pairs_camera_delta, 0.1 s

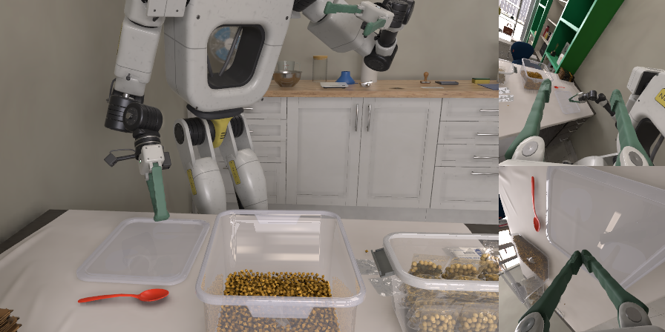R -207 116 1052, 23 94 -26, -34 33 88, 0. L 266 -399 1207, -70 28 -66, -67 -57 47, 124. Camera 482, -1 -96 -29

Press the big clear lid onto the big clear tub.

R: position x=-14 y=+20 z=+22 rotation rx=+1.0 ry=+1.0 rz=+0.3 | L: position x=+0 y=+0 z=+0
